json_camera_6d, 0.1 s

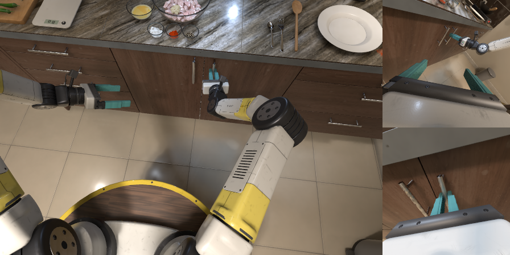R 103 -266 1056, -3 -73 69, 100 -3 1, 12. L -278 -128 883, 80 -10 60, 53 59 -61, 110. Camera 1586, 0 -39 -92
{"right": {"position": [0.103, -0.266, 1.056], "rotation": [-0.010, -0.686, -0.728, 1.000, -0.027, 0.012], "gripper": 0.012}, "left": {"position": [-0.278, -0.128, 0.883], "rotation": [0.294, -0.800, -0.524, 0.529, 0.592, -0.607], "gripper": 0.110}}

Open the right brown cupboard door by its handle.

{"right": {"position": [0.101, -0.264, 1.055], "rotation": [-0.011, -0.685, -0.728, 1.000, -0.028, 0.012], "gripper": 0.000}, "left": {"position": [-0.278, -0.128, 0.883], "rotation": [0.294, -0.799, -0.524, 0.530, 0.593, -0.607], "gripper": 0.110}}
